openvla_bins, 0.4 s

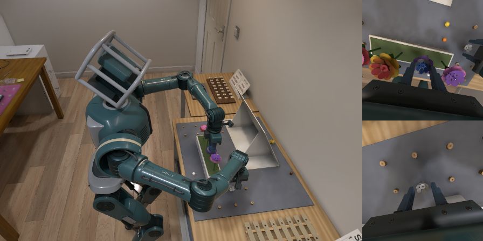R 242 320 1120, -2 77 64, -99 8 -12, 42. L 153 135 1171, -1 77 64, 14 64 -76, 37. Base. Camera 1000, 2 -77 -64

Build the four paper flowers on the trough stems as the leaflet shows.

128 128 128 128 128 128 60 128 128 128 128 128 128 86 128 128 128
